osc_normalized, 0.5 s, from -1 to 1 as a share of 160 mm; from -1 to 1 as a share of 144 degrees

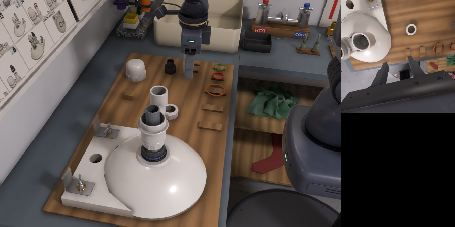R 461 -2 1014, 0 0 -100, 12 -99 0, 51. Base. Camera 364 744 1494, 14 -75 -65, -98 -21 2

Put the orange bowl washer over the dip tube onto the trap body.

[-0.198, -0.624, -0.337, -0.001, 0.002, 0.000, -0.52, 0.000, 0.000, 0.000]
